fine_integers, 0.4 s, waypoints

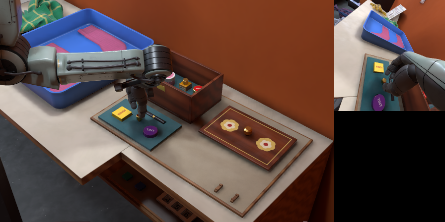R 344 13 75, 1 0 -100, 19 98 0, 25, tips 20 34 149, 30 78 150, 8 78 149, -13 49 80. Camera -92 -892 891, 39 67 -64, 86 -51 0
34374,1257,7543,3039,31148,23,2477,1989,3418,14853,3048,7828,14998,802,7781,14944,-1347,4855,7975

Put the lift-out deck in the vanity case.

34326,1480,7517,3273,31237,-26,2473,1993,3430,14854,3048,7851,15003,800,7837,14957,-1348,4857,7965
